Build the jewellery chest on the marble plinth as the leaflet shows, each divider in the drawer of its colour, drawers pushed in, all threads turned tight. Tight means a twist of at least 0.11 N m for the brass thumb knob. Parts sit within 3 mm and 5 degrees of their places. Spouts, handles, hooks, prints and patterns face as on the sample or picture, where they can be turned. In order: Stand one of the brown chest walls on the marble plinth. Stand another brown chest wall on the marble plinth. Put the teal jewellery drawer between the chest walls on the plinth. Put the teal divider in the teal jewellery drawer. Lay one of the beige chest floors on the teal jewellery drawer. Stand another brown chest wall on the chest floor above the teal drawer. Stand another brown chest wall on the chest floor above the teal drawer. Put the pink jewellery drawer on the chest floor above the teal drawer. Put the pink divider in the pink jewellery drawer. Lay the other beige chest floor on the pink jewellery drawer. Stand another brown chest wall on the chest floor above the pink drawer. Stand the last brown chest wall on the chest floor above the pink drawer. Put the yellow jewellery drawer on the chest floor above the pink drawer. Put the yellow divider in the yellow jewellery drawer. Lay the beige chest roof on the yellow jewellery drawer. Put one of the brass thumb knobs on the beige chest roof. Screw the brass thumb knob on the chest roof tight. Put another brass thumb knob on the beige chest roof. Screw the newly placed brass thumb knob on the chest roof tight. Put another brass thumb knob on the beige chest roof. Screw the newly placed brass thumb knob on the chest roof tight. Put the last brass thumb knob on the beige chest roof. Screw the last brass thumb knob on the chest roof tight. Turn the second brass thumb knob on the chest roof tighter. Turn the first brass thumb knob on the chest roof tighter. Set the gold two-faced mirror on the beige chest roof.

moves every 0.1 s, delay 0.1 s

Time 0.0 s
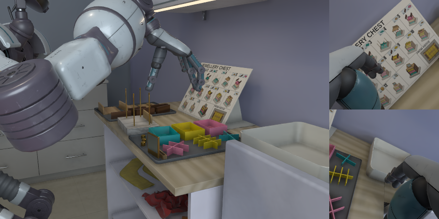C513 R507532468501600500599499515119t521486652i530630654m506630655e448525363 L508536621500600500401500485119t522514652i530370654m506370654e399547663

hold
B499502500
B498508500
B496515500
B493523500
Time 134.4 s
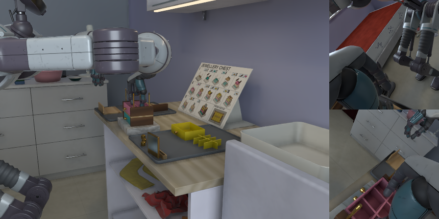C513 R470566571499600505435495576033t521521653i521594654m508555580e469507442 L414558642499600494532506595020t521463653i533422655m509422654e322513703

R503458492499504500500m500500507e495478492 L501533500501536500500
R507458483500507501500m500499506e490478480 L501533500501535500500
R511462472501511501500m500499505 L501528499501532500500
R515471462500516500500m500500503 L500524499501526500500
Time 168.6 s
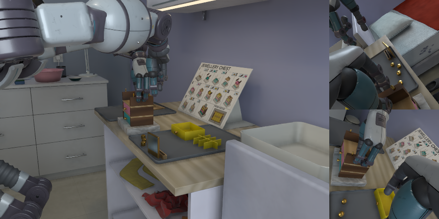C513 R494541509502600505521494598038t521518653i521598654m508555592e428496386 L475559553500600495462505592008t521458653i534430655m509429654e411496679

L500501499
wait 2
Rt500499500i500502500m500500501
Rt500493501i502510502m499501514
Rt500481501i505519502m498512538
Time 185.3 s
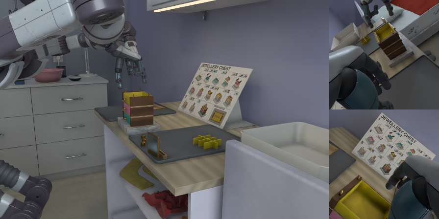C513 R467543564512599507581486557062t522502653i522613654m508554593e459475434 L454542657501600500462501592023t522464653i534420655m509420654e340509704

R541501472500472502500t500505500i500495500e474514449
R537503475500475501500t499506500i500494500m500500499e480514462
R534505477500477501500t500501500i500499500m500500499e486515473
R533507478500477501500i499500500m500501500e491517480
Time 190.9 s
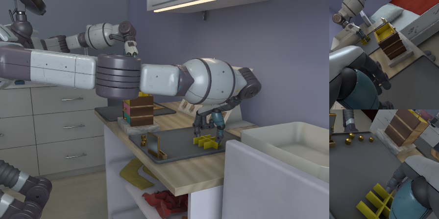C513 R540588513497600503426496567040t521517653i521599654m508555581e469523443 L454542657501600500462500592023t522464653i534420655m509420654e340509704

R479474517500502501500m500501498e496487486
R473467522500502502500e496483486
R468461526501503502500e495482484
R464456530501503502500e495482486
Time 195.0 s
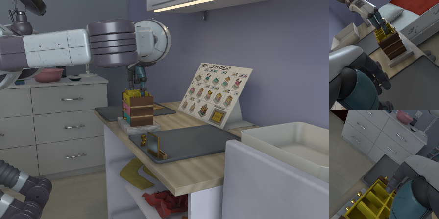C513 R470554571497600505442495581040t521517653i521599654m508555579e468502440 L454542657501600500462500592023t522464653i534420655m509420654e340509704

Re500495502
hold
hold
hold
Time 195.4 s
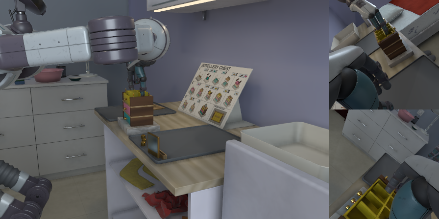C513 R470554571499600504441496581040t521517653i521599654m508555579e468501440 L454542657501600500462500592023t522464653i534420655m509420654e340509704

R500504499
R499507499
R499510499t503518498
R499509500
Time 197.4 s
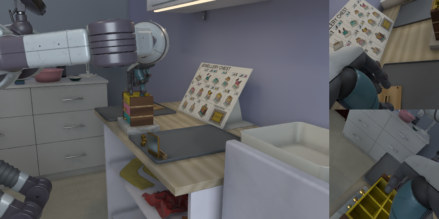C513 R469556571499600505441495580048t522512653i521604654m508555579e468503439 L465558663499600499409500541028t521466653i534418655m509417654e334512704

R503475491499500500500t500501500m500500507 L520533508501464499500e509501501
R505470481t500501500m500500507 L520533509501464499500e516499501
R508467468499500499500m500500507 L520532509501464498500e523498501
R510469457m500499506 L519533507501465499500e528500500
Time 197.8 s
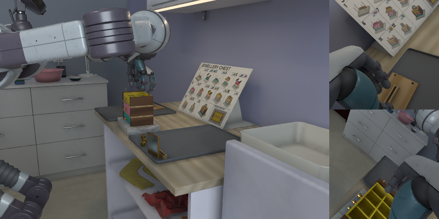C513 R471545566499600504441496581048t521511653i521605654m508555586e466497437 L473572667499600499400499492028t521466653i534418655m509417654e337512704

R513471445498500500500m500500505 L517529507501469499500e530499499
R515473438498500500500m500500503 L515524506502474499500e530499498
R514478440498500500500 L511518505502480499500e524501498
R511482449498500500500 L507513503501485500500
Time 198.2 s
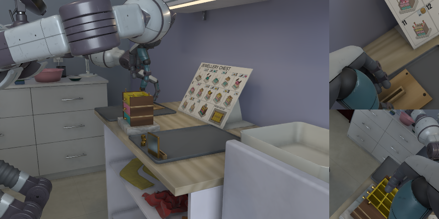C513 R476533543500600503441498581048t521511653i521605654m508554593e458493421 L480583669501600499412500453028t521466653i534418655m509417654e349512704

R508488463498500500500 L504507502501492500500
R506493474498500500500
R504498487 L500501501
R502499495
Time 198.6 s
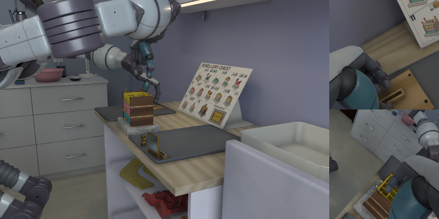C513 R479529529501600501441499581048t521511653i521605654m508554593e452494411 L481586670501600500417501445028t521466653i534418655m509417654e354513704

R500500500
hold
hold
L500502500
L500505500
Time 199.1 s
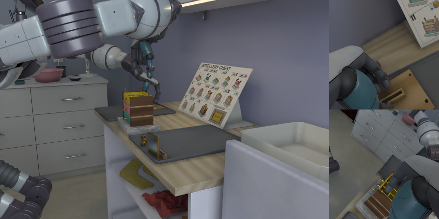C513 R479529528500600500441500581048t521511653i521605654m508554593e451494410 L481586670501600500417501445028t521466653i534418655m509417654e354513704

L500507500
L500506500
L500506500
L500506501
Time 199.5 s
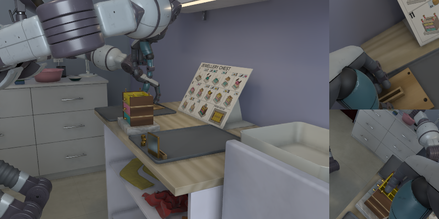C513 R479529528500600500441500581048t521511653i521605654m508554593e451494410 L481588670501600500417501445028t521466653i534418655m509417654e354513704

L499506501
L499504500
hold
hold
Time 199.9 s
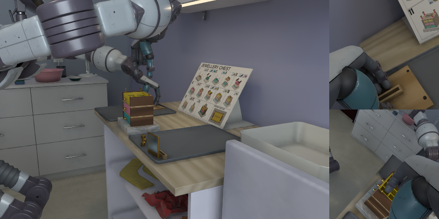C513 R479529528500600500441500581048t521511653i521605654m508554593e451494410 L481590670501600500417501445028t521466653i534418655m509417654e354514704

hold
Lt500497500i500504500m500503500
Lt500495500i500506500m500505500
Lt500495500i500506500
Lt500495500i500506500m500505500
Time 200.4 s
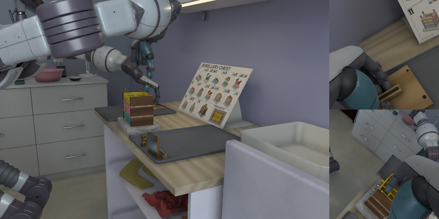C513 R479529528500600500441500581048t521511653i521605654m508554593e451494410 L481590670501600500417501445020t521462653i534423655m509422654e354514704

Lt500496500i500501500m500505500
Lt500496500m500505500
Lt500495500m500505500
Lt500493498i499506499m500503499
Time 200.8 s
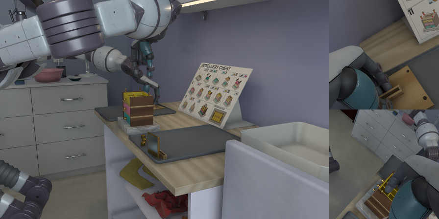C513 R479529528500600500441500581048t521511653i521605654m508554593e451494410 L481590670501600500417501445014t522459654i534424655m509426655e354514704

Lt501485495i499510497m500506496
Lt502477491i498513495m499510494
Lt502478492i498512496
Lt502478492i498512496m499511495
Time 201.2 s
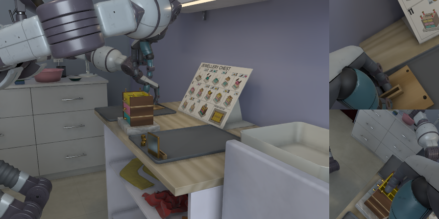C513 R479529528500600500441500581048t521511653i521605654m508554593e451494410 L481590670501600500417501445010t522457653i534427654m509427654e354514704

hold
hold
L500494493
L499487486
L498479477500501500500
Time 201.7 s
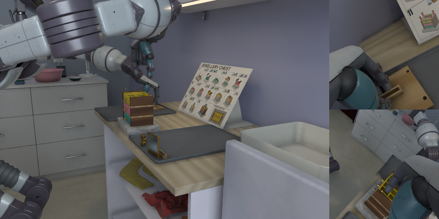C513 R479529529500600500441500581048t521511653i521605654m508554593e451494410 L481588667501600500417501445010t521457653i534427655m509427654e355513704

L497474471500502500500
L496468464500503500500
L495464459500503500500e513488498
L495459453500504501500e520485496
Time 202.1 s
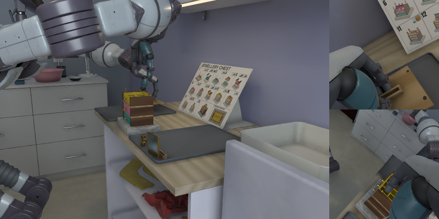C513 R479529529500600500441500581048t521511653i521605654m508554593e451494410 L479577656501600500415501447010t521457653i534427655m509427654e357512703

L495455449500504501500e524484495
L495454446500504501500e529483494
L494454446500504500500e530479491
L494458446499504501500
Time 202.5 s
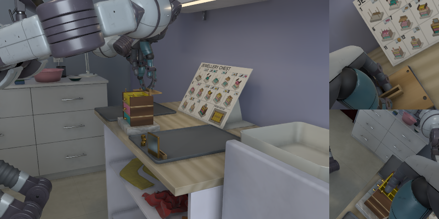C513 R479529528500600500441500581048t521511653i521605654m508554593e451494410 L477557632501600500412501452010t521457653i534427655m509427654e369504700

L495463446499504501500
L495470446500504501500
L495476446500504500500e539478482
L495482446500504500500e539477480
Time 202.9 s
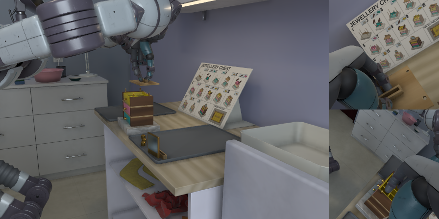C513 R479529529500600500441500581048t521511653i521605654m508554593e451494411 L475545613501600500410501457010t521457653i534427655m509427654e380498696

L494486446500504500500
L495492447500504501500
L495498448500504501500e542487473
L496503453499503500500e537488473
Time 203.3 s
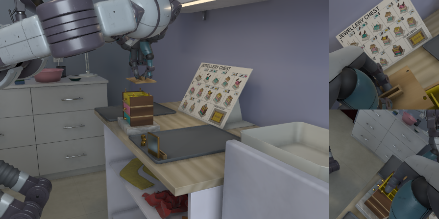C513 R479529528500600500441500581048t521511653i521605654m508554593e451494410 L473540591501600500408501462010t521457653i534427655m509427654e396490688

L496505459499503500500
L496507468
L497508474500502500500
L498508481
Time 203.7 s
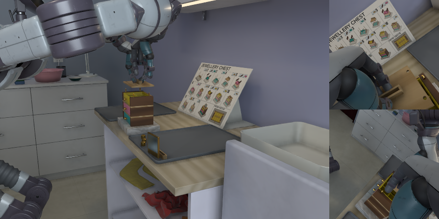C513 R479529528500600500441500581048t521511653i521605654m508554593e451494410 L471543575501600500406501465010t521457653i534427655m509427654e410487678

L499508486500501500500
L499508492
L500507497
L500505500
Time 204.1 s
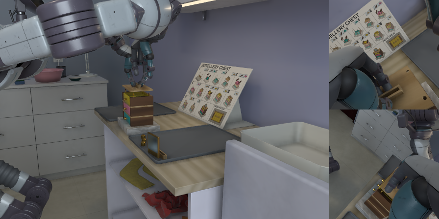C513 R479529528500600500441500581048t521511653i521605654m508554593e451494410 L470546570501600500406501466010t521457653i534427655m509427654e416488673

hold
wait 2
L500500500499500500500
Le498498501
L499502501
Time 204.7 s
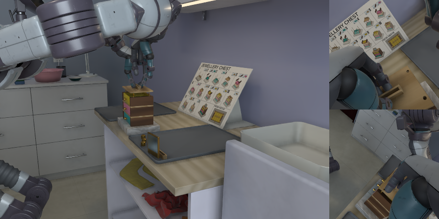C513 R479529528500600500441500581048t521511653i521605654m508554593e451494410 L470547570501600499406500466010t521457653i534427655m509427654e416488674

L499502500
L499504500499500500500
L500504500
L500504500
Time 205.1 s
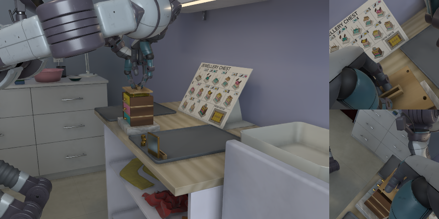C513 R479529528500600500441500581048t521511653i521605654m508554593e451494410 L470548570501600499406500466010t521457653i534427655m509427654e416489674

L500503500
L500502500
L500502500
hold
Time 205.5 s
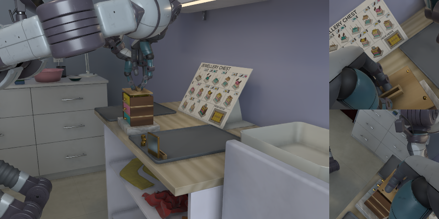C513 R479529528500600500441500581048t521511653i521605654m508554593e451494410 L470550570501600498406500466010t521457653i534427655m509427654e416490674

hold
hold
L500501500
L500503500
L501504500t503478492m500510496
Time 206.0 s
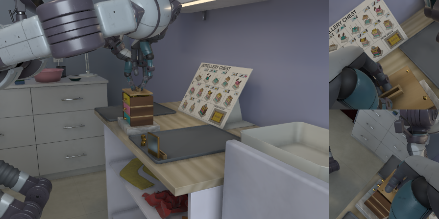C513 R479529528500600500441500581048t521511653i521605654m508554593e451494410 L470550570501600498406500466010t521457653i534427655m509427654e416490674

L501504500
L500503500
L500503499
L500502500500500499500
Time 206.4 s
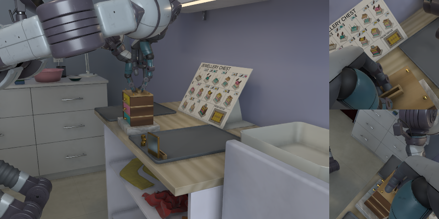C513 R479529528500600500441500581048t521511653i521605654m508554593e451494410 L470552570501600498406500466010t522457653i534427655m510427654e416491674

L500501500
hold
hold
Rt500499500i501501500m500500501
Rt500494501i503508501m499501514
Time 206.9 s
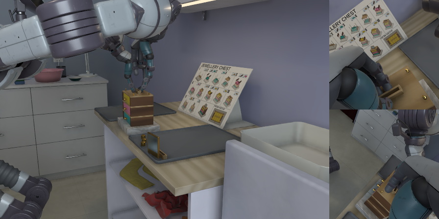C513 R479529528500600500441500581048t521511653i521605654m508554593e451494410 L470552570502600498406501466010t522457653i534427655m510427654e416491674

Rt500485501i506515501m498512538
Rt500480499i507521499m499547554
Rt500482498i507513499m501571543
Ri507508499m502551521
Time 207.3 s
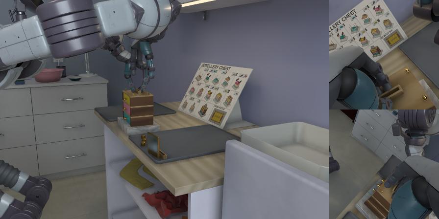C513 R479529528500600500441500581079t521497654i527621655m506570635e451494410 L470552570502600498406501466010t522457653i534427655m510427654e416491674

Ri504504499m502528502
Rm501512499
hold
hold
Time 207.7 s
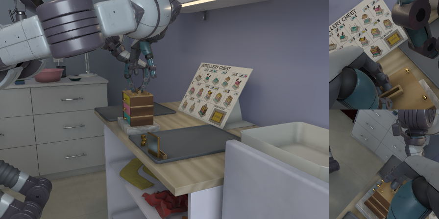C513 R479529528500600500441500581119t521486652i533630654m509626655e451494410 L470552570502600498406501466010t522457653i534427655m510427654e416491674

R501501500500496500500t500507502i500496501m500498500 Lt502482494i498510497m499508497
R501502500500492500500t500510502i500492501m500494500e505500507 L500500500t501493498i499504499m500503499
R501508500500489500500t500512501i500490501m500491500 Lt500501500i500499500m500499500
R501513500500489500500t500511500i500490500m500490500 L501499500
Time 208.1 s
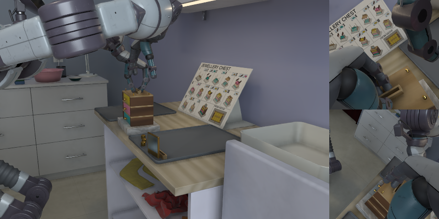C513 R479529528500600501437500577114t521492653i533625655m509627655e452494412 L470552570502600498406501466011t522458653i534426655m509426654e416491674

R500522500500490500500t500510500i501490500m500490500 L500498500i500499500m500499500
R500527501500490500500t500510500i501490500m500490500e506511506 L500496500t500500499i500499500m500499500
R500534500499492500500t500510500i500490500m500489500e505511505 L500492500t500502500i500498500m500498500
R500539500499495500500t500511500i500490500m500489500e503516501 L500489501t500507500i500493500m500494500
